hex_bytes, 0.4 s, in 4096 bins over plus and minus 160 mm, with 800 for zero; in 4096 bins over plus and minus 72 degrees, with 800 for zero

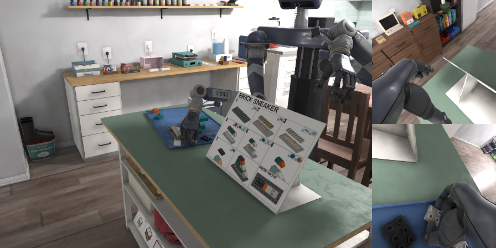R 28 565 1225, 0 100 0, -34 0 -94, 18, tips 17 24 107, 17 70 107, 7 43 74, -10 40 66, -22 39 60. L 450 254 922, -37 93 -7, -8 5 100, 96, tips 15 12 123, 21 -106 124, 4 -106 125, -13 -107 122, -28 -104 102. Base. Camera 569, 0 36 93, 100 1 0

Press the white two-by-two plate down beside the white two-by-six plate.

800800800800800800FFF8118677E581179B7E48008007E58017FE7E880A8017E6800800800800800800000800800800800800800800800800800800800800800800800800800
